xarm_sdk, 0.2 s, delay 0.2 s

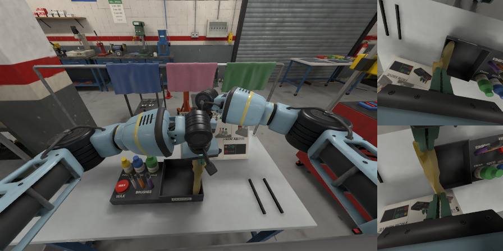R 501 -69 1042, -7 12 -99, 0 99 12, 6. L 390 -69 1047, 20 -13 -97, -1 99 -13, 2. Base. Camera 99 -5 1454, 79 -4 -62, -5 -100 0
right.set_servo_cartesian([500.6, -68.8, 1042.5, 172.9, -4.1, -179.4])
right.set_gripper_position(43)
left.set_servo_cartesian([389.9, -68.6, 1047.4, -172.1, 11.3, -178.1])
left.set_gripper_position(18)
base.move(0.0, 0.0, 0.0)

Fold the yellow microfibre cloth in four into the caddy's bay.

right.set_servo_cartesian([506.6, -58.1, 1018.8, 176.0, -4.2, -179.6])
left.set_servo_cartesian([395.9, -57.3, 1022.7, -175.5, 11.3, -178.8])
left.set_gripper_position(24)
